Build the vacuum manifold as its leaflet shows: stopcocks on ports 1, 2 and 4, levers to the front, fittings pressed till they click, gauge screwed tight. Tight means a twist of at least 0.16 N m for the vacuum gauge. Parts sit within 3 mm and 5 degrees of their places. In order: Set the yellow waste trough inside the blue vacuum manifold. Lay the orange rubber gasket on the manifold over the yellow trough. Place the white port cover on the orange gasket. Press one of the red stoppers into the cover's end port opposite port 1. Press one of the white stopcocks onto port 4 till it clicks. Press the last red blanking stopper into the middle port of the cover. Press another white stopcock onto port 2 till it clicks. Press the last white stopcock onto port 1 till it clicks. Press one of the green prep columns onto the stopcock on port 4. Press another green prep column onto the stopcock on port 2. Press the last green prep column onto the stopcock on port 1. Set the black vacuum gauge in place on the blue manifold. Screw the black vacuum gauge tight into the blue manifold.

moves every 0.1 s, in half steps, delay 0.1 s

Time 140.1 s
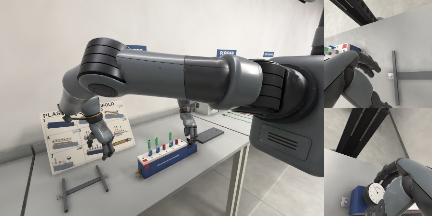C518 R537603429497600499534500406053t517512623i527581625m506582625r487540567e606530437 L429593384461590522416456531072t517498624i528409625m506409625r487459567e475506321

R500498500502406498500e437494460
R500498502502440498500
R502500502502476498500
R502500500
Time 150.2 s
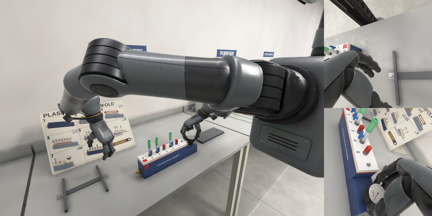C518 R538603429501600500405501532038t516520623i526575624m506574625r486542556e645536446 L429593384461590522416456531072t517498624i528409625m506409625r487459567e475506321

R496500497502608500500
R496500497502606500500e425556472
R496498497502598500500e421538474
R496498497502582500500
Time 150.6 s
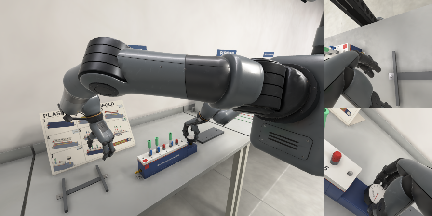C518 R538604429500600499455501589038t516520623i526575624m506573625r486542556e631547441 L429593384461590522416456531072t517498624i528409625m506409625r487459567e475506321

R498498498502544500500
R498498500
R498498500
hold
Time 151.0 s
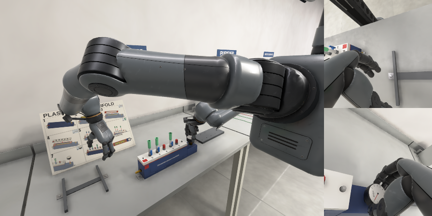C518 R538604429500600499481501598038t515520623i526575624m506574625r486542556e627550438 L429593384461590522416456531072t517498624i528409625m506409625r487459567e475506321

Rt503513498i500494499m500493498
R498498500500502500500t500502500i500499500m500499500
R498498500500504500500t500499500i500501500m500501500
R498498500500504500500t500499500i500502500m500502500
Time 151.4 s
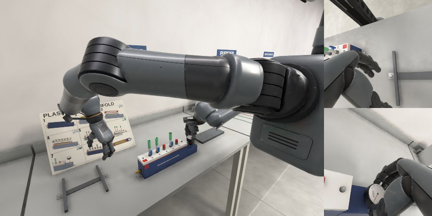C518 R538604429500600499483501599041t515518624i526576624m506575625r486542556e626550438 L429593384461590522416456531072t517498624i528409625m506409625r487459567e475506321

R498500500500488500500t500499500i500502500m500502500e503488507
R500500500500446498500t500498500i500503500m500502500
R502500500500410498500t501493500i501505500m500506500r500499503
R504500501500396500500t502493500i500504500m500506500r500498506e576444532
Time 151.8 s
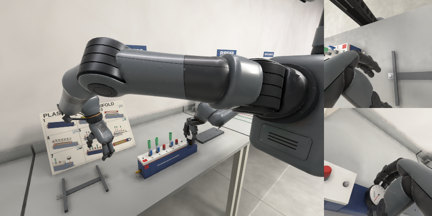C518 R537604428501600500449501586047t515515624i526579624m506578625r487542557e633545442 L429593384462590522415456531072t517498624i528409625m506409625r487459567e475506321

R504500501500392500500t502496500m500504500r500498508
R504500501498392500500
R502502500498394500500t500501500r500500504e536428516
R500500502498400500500
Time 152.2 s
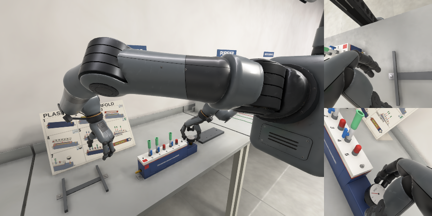C518 R538604428501600501403501524054t517511624i527581624m506582625r487540565e645531447 L429593384461590522416456531072t517498624i528409625m506409625r487459567e475506321

R500498502498410500500r500500502
R499498504498428502500
R499498506498444502500
R501498504500452500500e458454496
